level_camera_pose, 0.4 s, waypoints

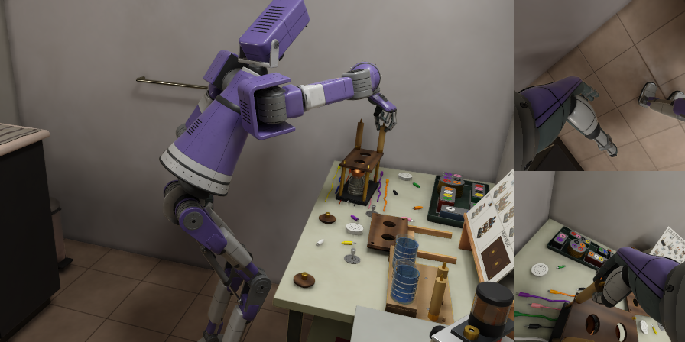R 525 499 1793, 1 100 0, 83 -1 -56, 17, tips 12 29 124, 23 61 125, 6 60 125, -10 43 56. L -200 1027 1923, -25 59 -76, -7 -80 -60, 96, tips 15 12 123, 21 -106 124, 4 -106 125, -13 -107 122. Base. Camera 1512, 2 37 93, 100 -5 0
R631625698501600500583499444017t500500500i500500500m500500500r500500500 L450757731475559424493420440096t500500500i500500500m500500500r500500500 B500500500

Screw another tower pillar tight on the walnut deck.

R632625699500600500596500473021t500498500i500503500m500502500
